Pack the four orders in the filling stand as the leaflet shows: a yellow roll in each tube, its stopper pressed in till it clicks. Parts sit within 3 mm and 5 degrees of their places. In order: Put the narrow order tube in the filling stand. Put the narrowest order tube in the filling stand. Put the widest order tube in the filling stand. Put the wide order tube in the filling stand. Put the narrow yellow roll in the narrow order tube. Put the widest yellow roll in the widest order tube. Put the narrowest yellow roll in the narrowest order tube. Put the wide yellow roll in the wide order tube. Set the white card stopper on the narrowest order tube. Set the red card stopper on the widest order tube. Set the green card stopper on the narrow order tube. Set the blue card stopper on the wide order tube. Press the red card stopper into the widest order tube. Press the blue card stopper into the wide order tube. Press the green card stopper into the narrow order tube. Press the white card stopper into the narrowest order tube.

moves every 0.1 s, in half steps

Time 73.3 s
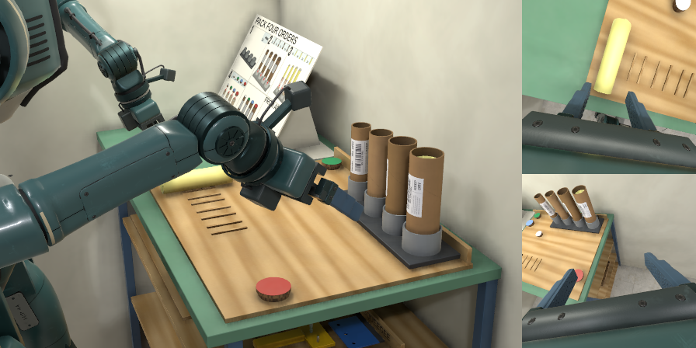C523 R517606469554564554571500429110e423585403 L447646615531594511539498408057e384568662

L480506502505518509500
hold
L500500500
hold
L502504501
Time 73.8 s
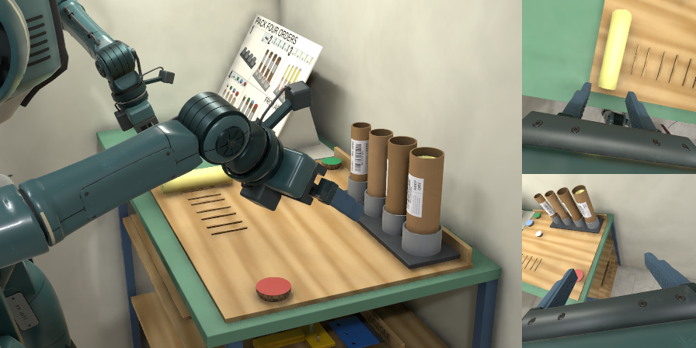C523 R517606469554564554571500429110e423585403 L445647615529595511534500406057e383567662

L507526503
L511548505
L515558506500498500500
L515560506
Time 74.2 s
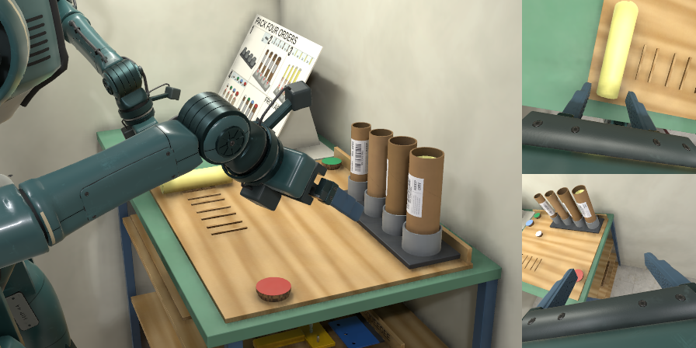C523 R517606469554564554571500429110e423585403 L447657616529595511535500406057e385572661

L511550505
L509538504
L506520502
hold
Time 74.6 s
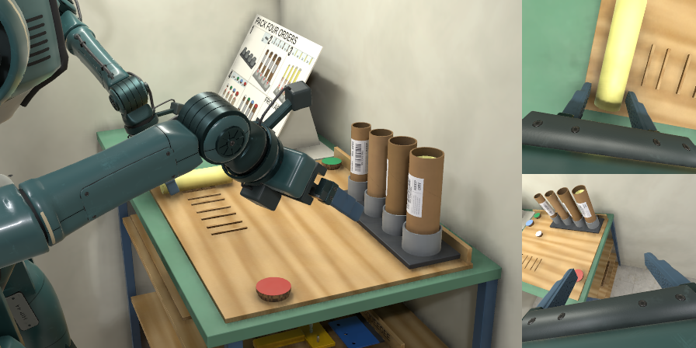C523 R517606469554564554571500429110e423585403 L449664617529595511535500406057e387577660

hold
L500498500500500500474
hold
hold
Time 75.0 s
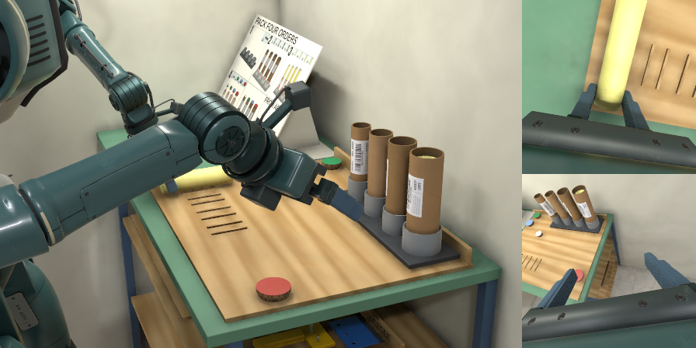C523 R517606469554564554571500429110e423585403 L449664617529595511535500406040e387577660

hold
hold
hold
hold
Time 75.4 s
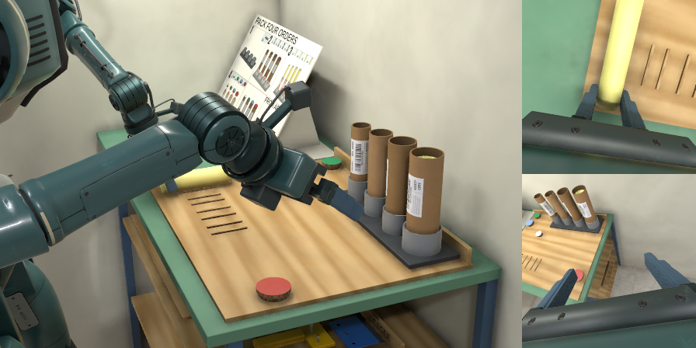C523 R517606469554564554571500429110e423585403 L449664617529595511535500406035e387577660

hold
L505470498499494497500
L516440494495486491500
L537422485488466482500
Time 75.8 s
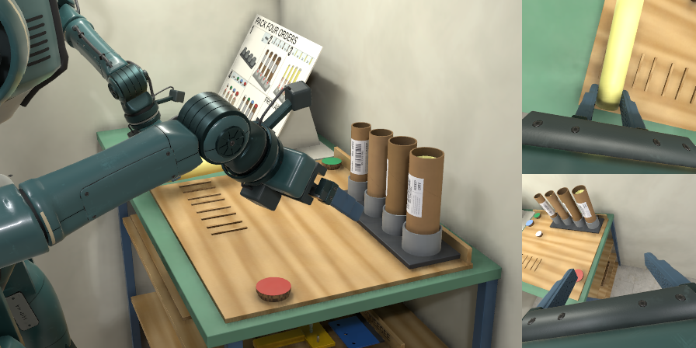C523 R517606469554564554571500429110e423585403 L452655616533594511543496410035e387575660

L556416476479448472500
L570414466471440466500
L579418461465438464500
L584422459458438465500
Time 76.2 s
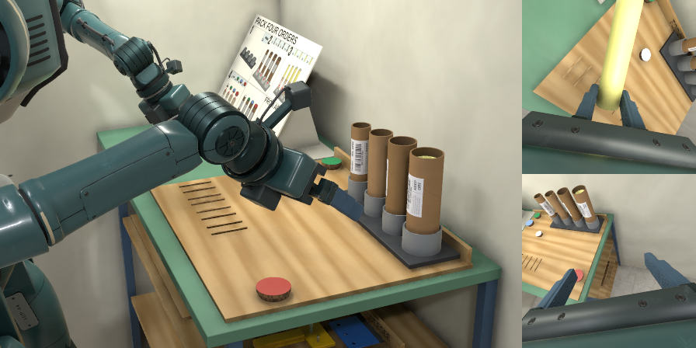C523 R517606469554564554571500429110e423585403 L465639609549587510570468437035e390577660

L589424457452442465500
L594426452447446465500
L597428449444448468500e559550468
L603426445439452470500
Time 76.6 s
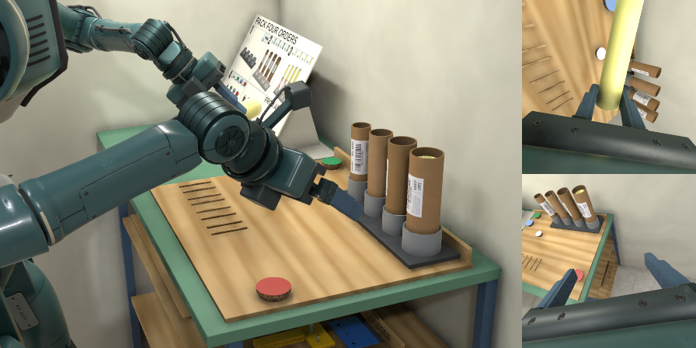C523 R517606469554564554571500429110e423585403 L489621598568573502573432496035e401587654

L604430444436456471500
L604432442433460474500
L604432444431464478500
L604432444430468482500
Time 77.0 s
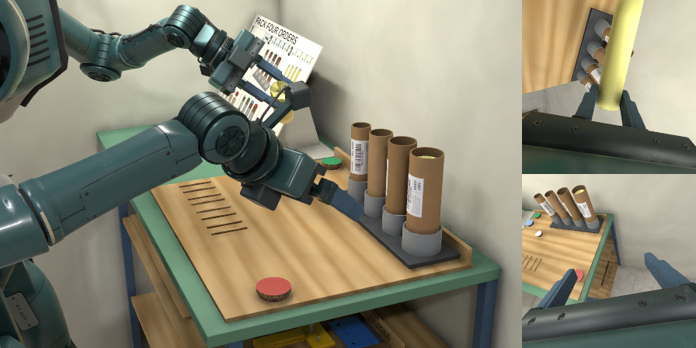C523 R517606469554564554571500429110e423585403 L512606585581558491553433552035e416600641

L604434444426472484500
L603432445424476486500
L600432446423480487500
L590438451430484492500
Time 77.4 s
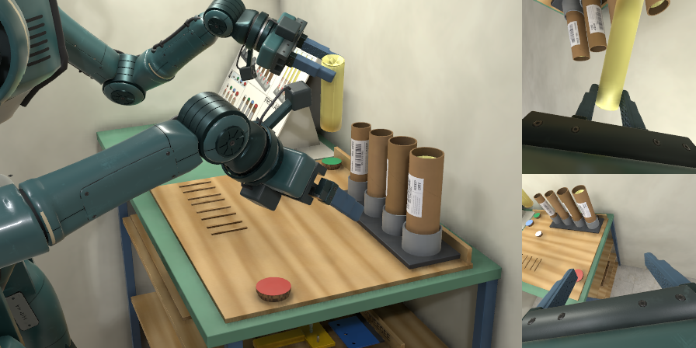C523 R517606469554564554571500429110e423585403 L535591573589541478535471589035e431606623

L578448459437490495500
L558460470453494498500
L536474482470496498500
L516486492484498498500
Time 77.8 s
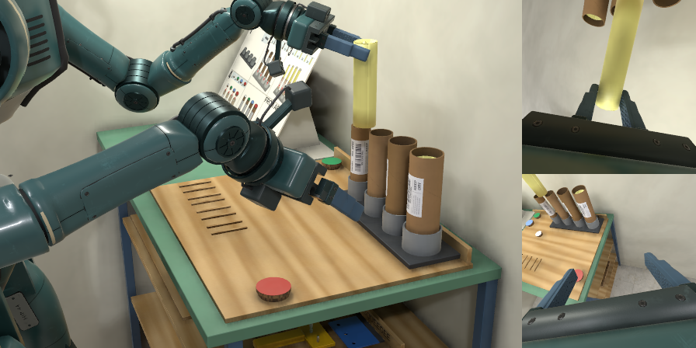C523 R517606469554564554571500429110e423585403 L546583567590532471531500595035e439606610

L505498498
L500502500500500500500
hold
L503500497
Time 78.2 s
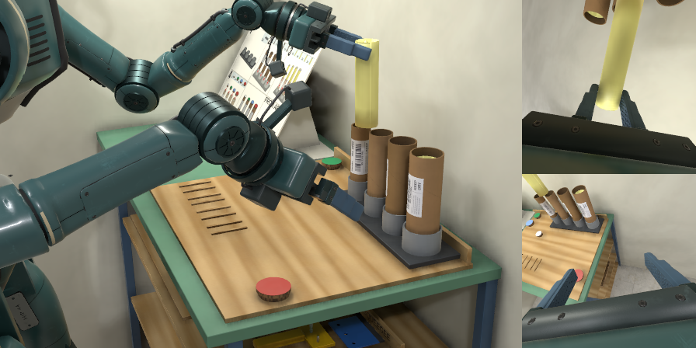C523 R517606469554564554571500429110e423585403 L546584567590531471530500595035e439606610

L525502493
L546504484
L556506480
L556508480502500501500
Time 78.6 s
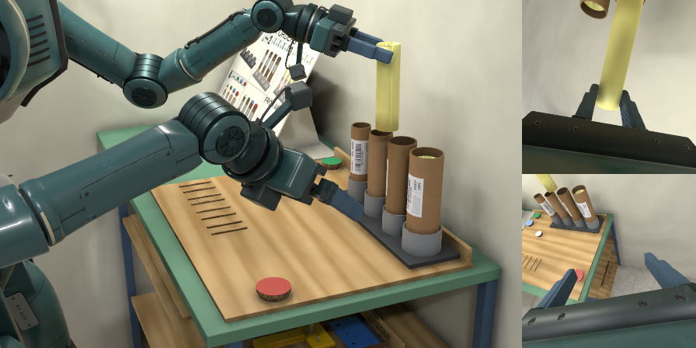C523 R517606469554564554571500429110e423585403 L556585563590531471531500595035e444603606

L542514487
L525518493
L512522498
L502524501
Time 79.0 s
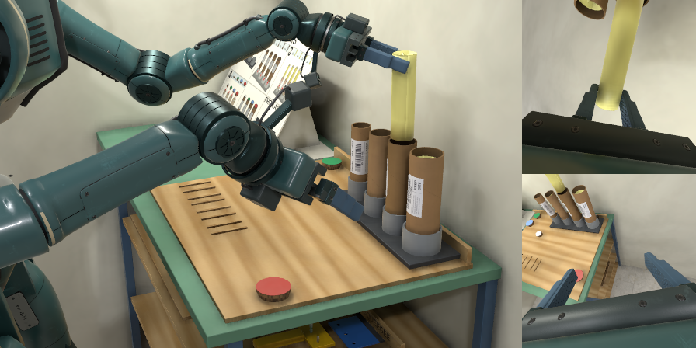C523 R517606469554564554571500429110e423585403 L561589562590532471531500595035e447600602

L500536500
L502550501
L500568500
L500576500
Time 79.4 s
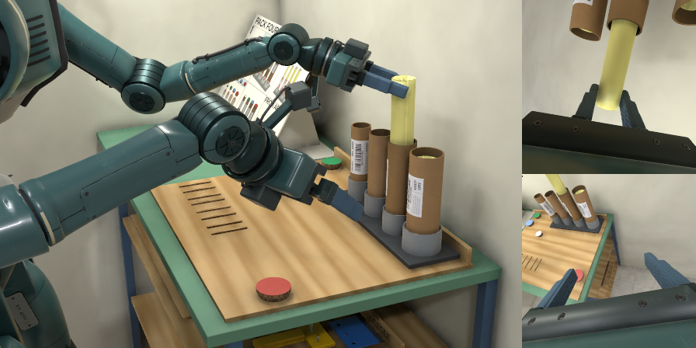C523 R517606469554564554571500429110e423585403 L561601562590532471531500595035e444604602

L500584500
L500582500
L500566500
L500548500
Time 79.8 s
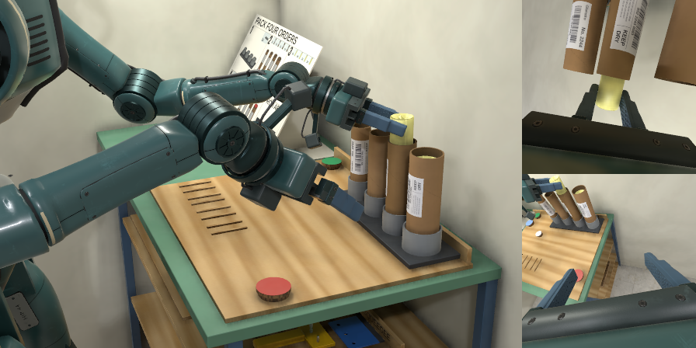C523 R517606469554564554571500429110e423585403 L561617562590532471531500595035e440608600

L500526500
hold
hold
hold
L500500500500500500517
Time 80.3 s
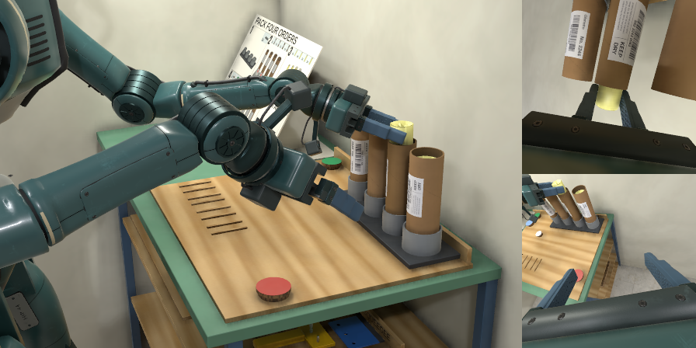C523 R517606469554564554571500429110e423585403 L561619562590532471531500595035e440609600

hold
hold
hold
hold
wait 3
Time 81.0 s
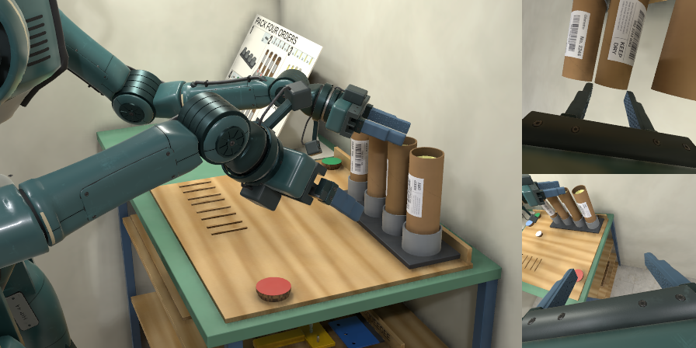C523 R517606469554564554571500429110e423585403 L561619562590532471531500595052e440609600

L472492510505500498508
L445488523517502496500
L433496535540508493500
L436508540563512489500
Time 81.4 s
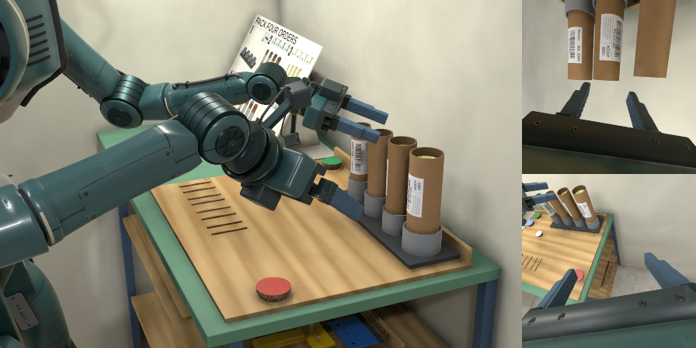C523 R517606469554564554571500429110e423585403 L549618568591534475534478592060e433613607

L443518539576516490500
L448522537579518492500
L452524538580520494500
L456528538580520496500
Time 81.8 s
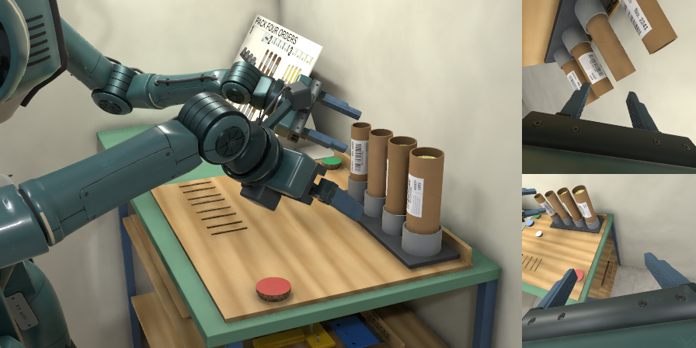C523 R517606469554564554571500429110e423585403 L539622575590541483542435564060e426611621

L458528539580522496500
L459528537578524500500
L458530539577526502500
L458534539578528504500
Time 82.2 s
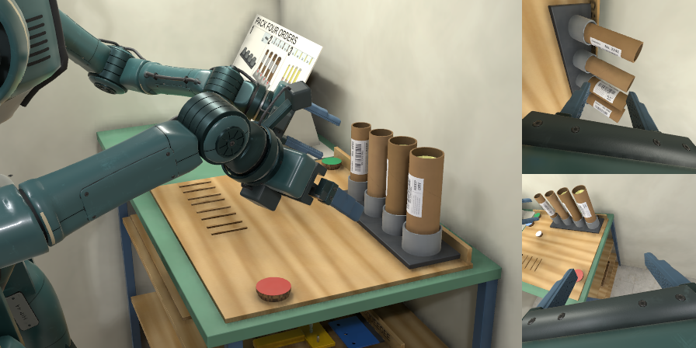C523 R517606469554564554571500429110e423585403 L528629585587548494548412499060e422604633

L460538540577530508500
L462538538574530509500
L461544542574532509500
L461546542572534510500
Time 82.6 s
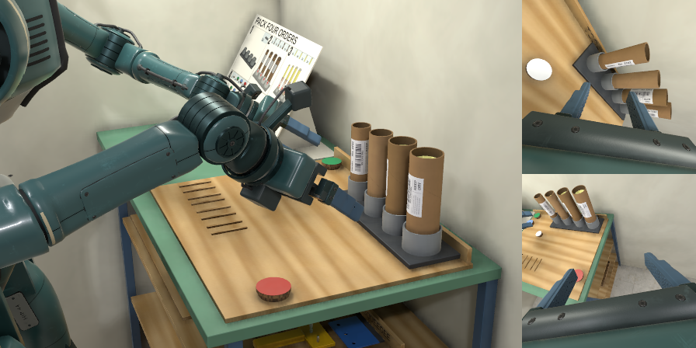C523 R517606469554564554571500429110e423585403 L520638594583555503546433442060e420596642

L460546544572534515500
L460544544571536517500
L461542542567536517500
L462538540562536517500
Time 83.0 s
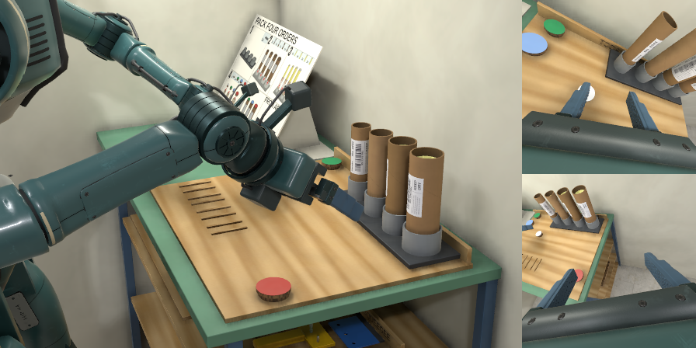C523 R517606469554564554571500429110e423585403 L511647603578561511530479407060e418590647

L470528531548528516500
L481518520530520510500
L490510509516510504500
hold
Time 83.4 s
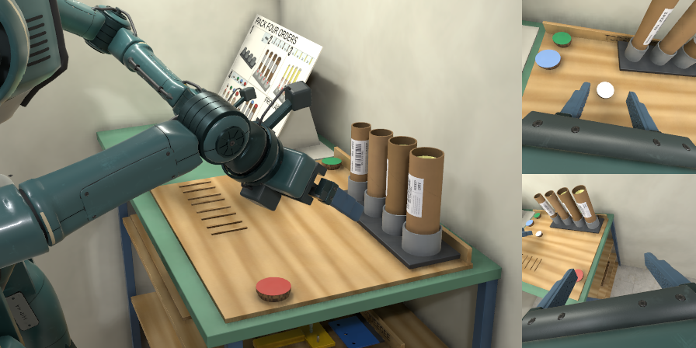C523 R517606469554564554571500429110e423585403 L507651607576564514518500402060e417586649

L500500500
L500500500499500502500
hold
hold
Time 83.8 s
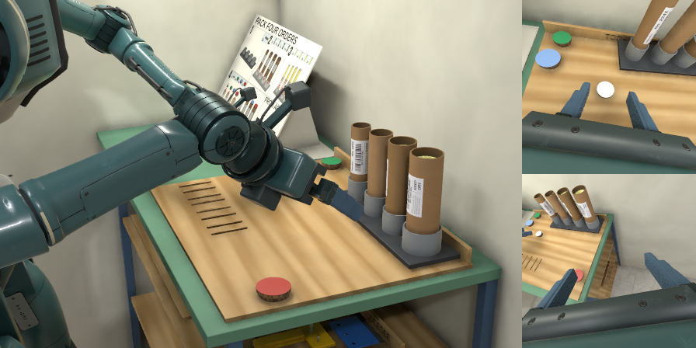C523 R517606469554564554571500429110e423585403 L507651607575564514518500402060e418586649

L512518503
L526536506
L530546506
L527546507
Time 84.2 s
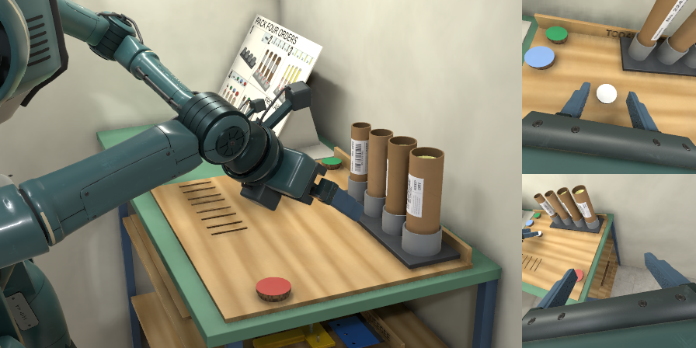C523 R517606469554564554571500429110e423585403 L512659608575564514518500402060e420589646

L522538505
L518528503e517508485
L510516502
hold
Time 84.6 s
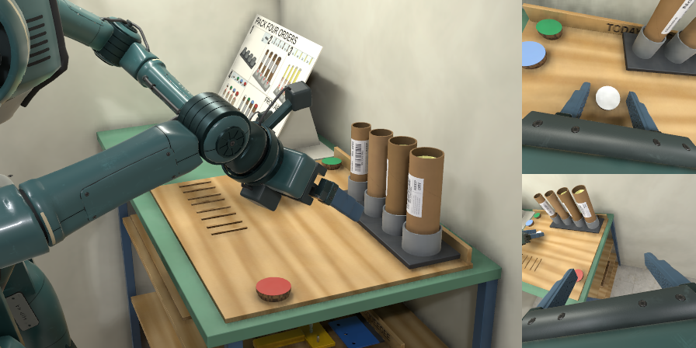C523 R517606469554564554571500429110e423585403 L515664609575564514518500402060e423592643

hold
hold
L500500500500500500471
hold
hold
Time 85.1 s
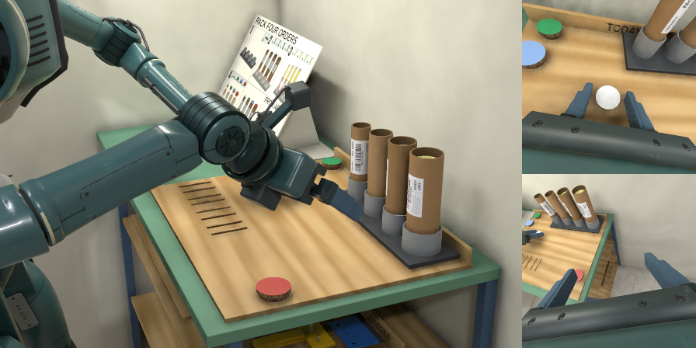C523 R517606469554564554571500429110e423585403 L515664609575564514518500402048e423592643

hold
hold
hold
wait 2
L503470499
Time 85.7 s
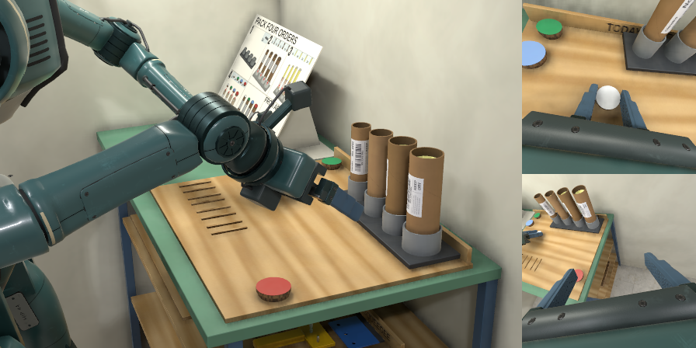C523 R517606469554564554571500429110e423585403 L515664609575564514518500402037e423592643

L507436494
L520410489
L532396481
L543390475500498500500
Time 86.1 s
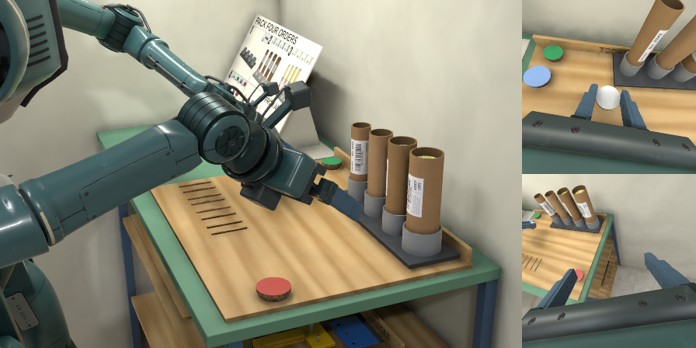C523 R517606469554564554571500429110e423585403 L519646606575564514518500402037e426584646

L551392467
L553398466
L552410470
L540432478
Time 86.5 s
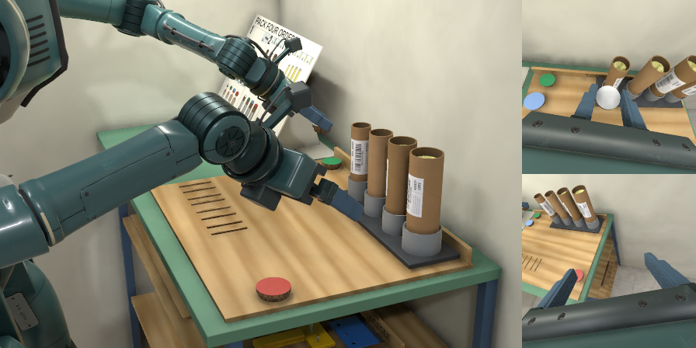C523 R517606469554564554571500429110e423585403 L530624600575564514519500402037e435576642

L528454484
L514476493
L505492498
hold
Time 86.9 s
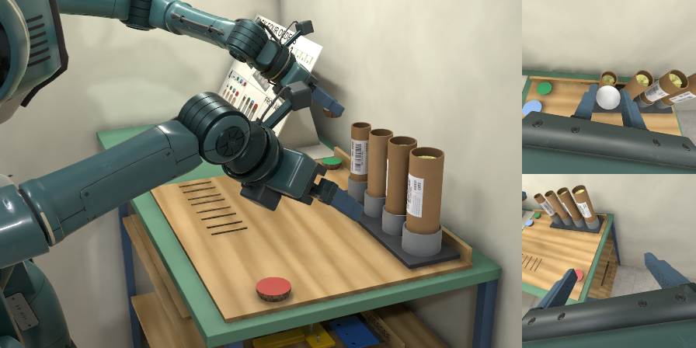C523 R517606469554564554571500429110e423585403 L534617597575564514519500402037e439573640

hold
L524506506
L546510508502500501500
L557512509
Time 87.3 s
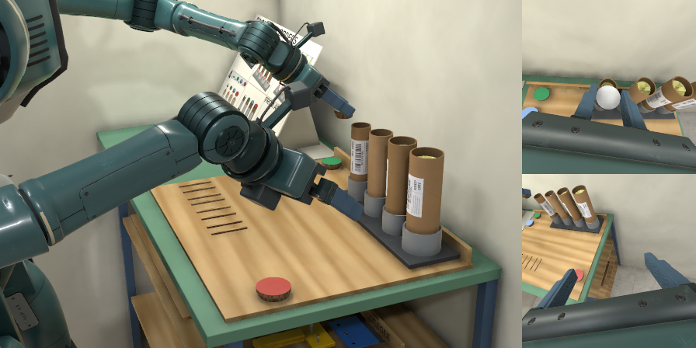C523 R517606469554564554571500429110e423585403 L541619599575565515519500402037e441573638

L553514509
L538516507502502501500
L518520503
L508520501
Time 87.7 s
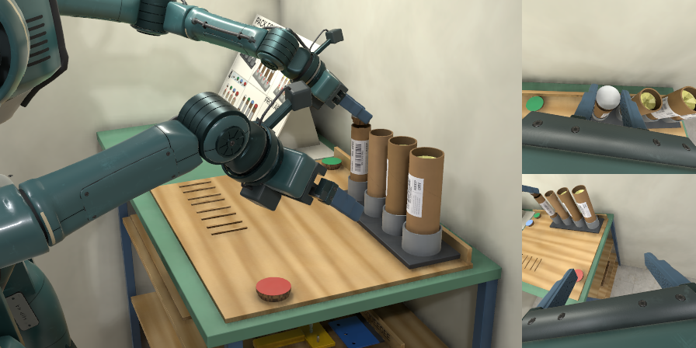C523 R517606469554564554571500429110e423585403 L548623600575565515518501402037e445574633

L502518501
hold
hold
hold
L500500500
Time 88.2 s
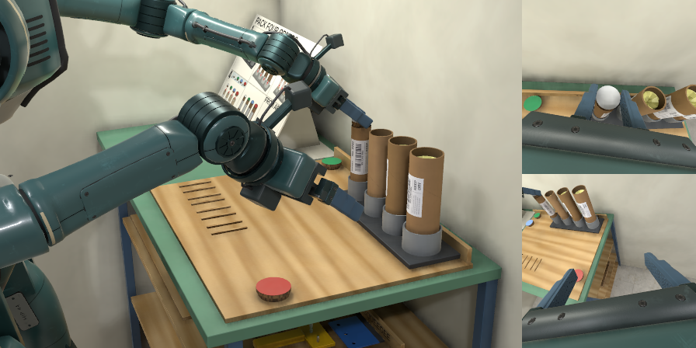C523 R517606469554564554571500429110e423585403 L548624600575565515518501402037e445576632

L500500500500500500512
hold
hold
hold
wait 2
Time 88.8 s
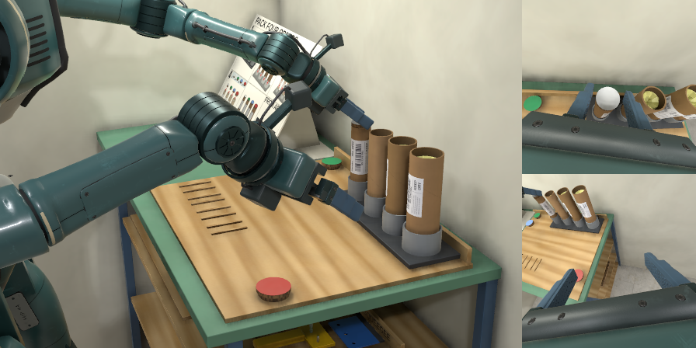C523 R517606469554564554571500429110e423585403 L548625600575565515518501402049e445576632

R488522523500500500468 L476480501496498498500
R475548550500498500500 L446462504493494497500
R462570571500496500500 L419456523486488496500
R456584584500494500500 L399462540482484497500
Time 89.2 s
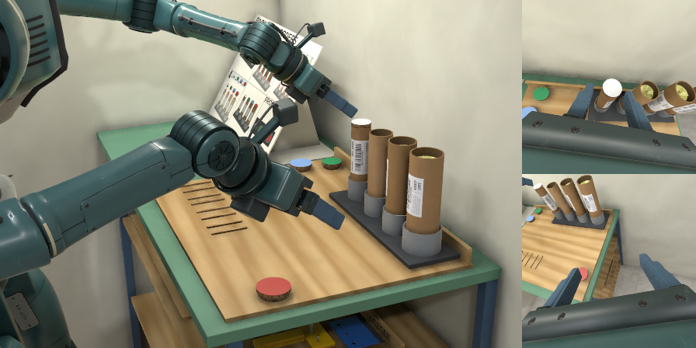C523 R513613476553565555572500430095e422590406 L540619601575564514521497402049e438574641

R453590591500492500500 L390470556479484498500
R452588588500490500500 L389482564479484498500
R453586587500490500500 L391488569482486497500
R455582581498492499500 L392492572482486497500
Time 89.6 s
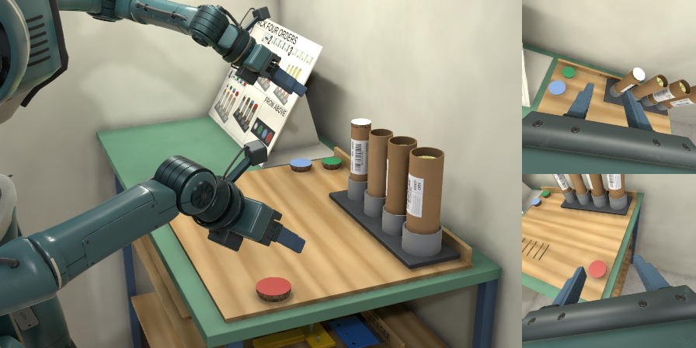C523 R501635498549565558576500436078e419605416 L514613615576564514533481408049e415571656

R466564566498494499500 L396494572482486497500
R477542545 L406496565484488498500
R489522521 L427496550487490499500
L449496533491492501500
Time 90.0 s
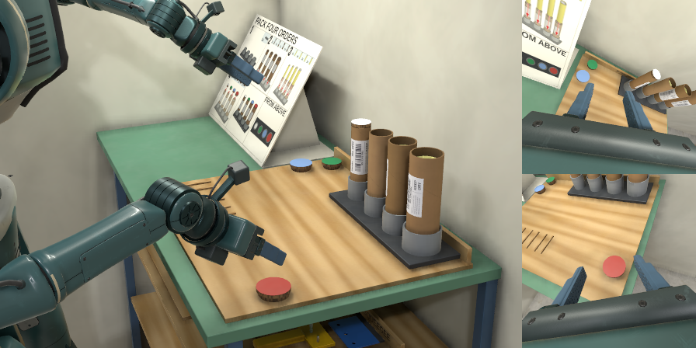C523 R496645508548565559578499438078e416614424 L494611629576564514541469414049e391562663

L476498516496496500500
hold
L499502502
hold
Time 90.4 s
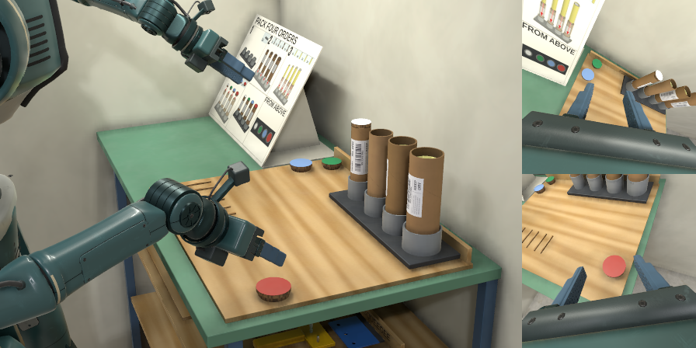C523 R496645508548565559578499438078e416614424 L491611631576564514543468416049e387561663

R500504500
R507528505501498503500
R515552511
R522562516
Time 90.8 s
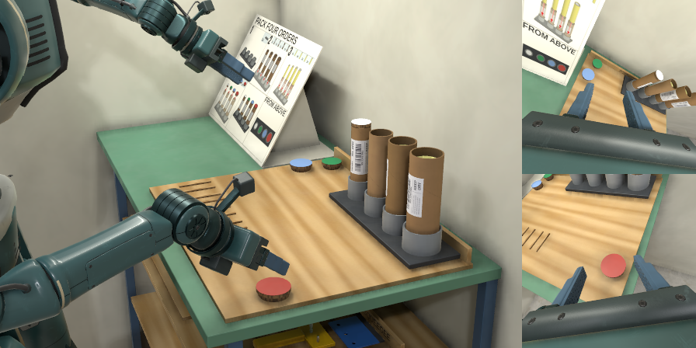C523 R498651509547565560579501438078e417615425 L490611631576564514543468416049e387561663

R522562520
R519552521
R514538519
R507520509
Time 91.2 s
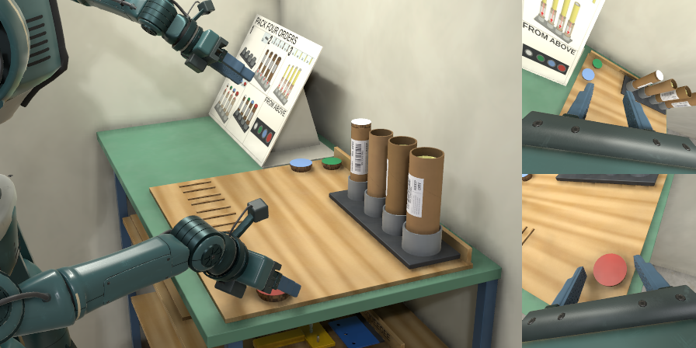C523 R502662514546565560579501438078e419619432 L490611631576564514543468416049e387561663

hold
R500500500
hold
R500500500500500500471
hold
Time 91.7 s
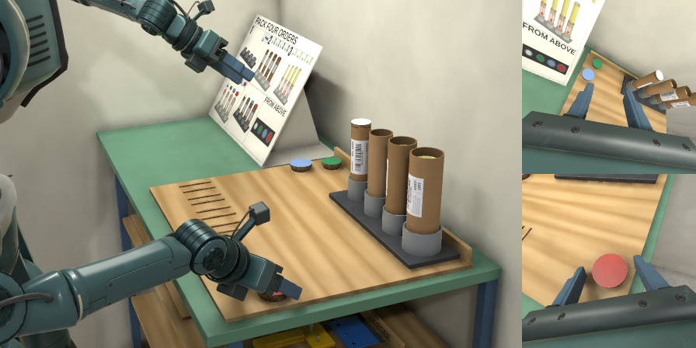C523 R502663514547565560579501438073e420619433 L490611631576564514543468416049e387561663

R500500500
hold
hold
hold
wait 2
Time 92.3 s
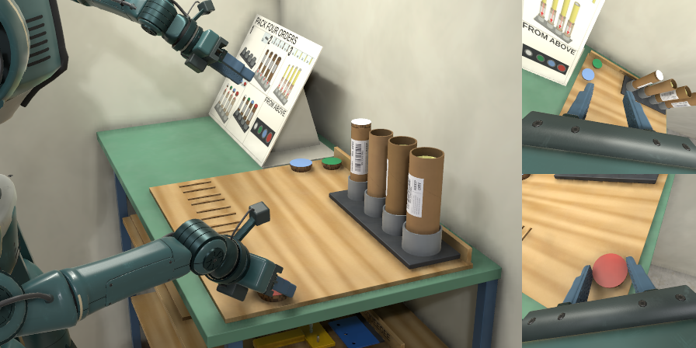C523 R502663514547565560579501438055e420619433 L490611631576564514543468416049e387561663

R506470502500502500500
R515438506
R537416515500506500500
R559408525500510500500
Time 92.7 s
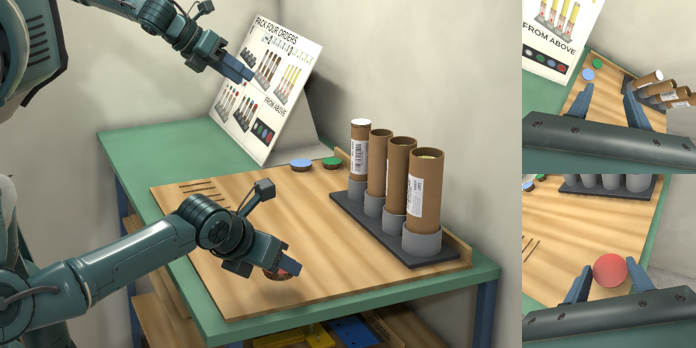C523 R506652516548565559577500436055e423620434 L490611631576564514543468416049e387561663

R576410530500510500500
R586416534500510500500
R591422536500510500500
R595426537500510500500
